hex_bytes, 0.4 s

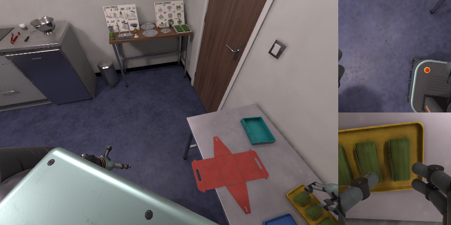R 678 740 67, 0 100 0, -36 0 93, 43, tips 0 -30 145, 12 30 147, -12 30 147. L -282 724 229, 8 93 37, 95 3 -30, 126, tips 0 75 146, 12 -74 147, -12 -74 146. Base. Camera 1624, 0 79 61, 100 0 0

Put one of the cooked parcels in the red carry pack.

80C8799E78097F5786A988008008008008008008008008008037FE804800800800000800800800800800800800800800800800800
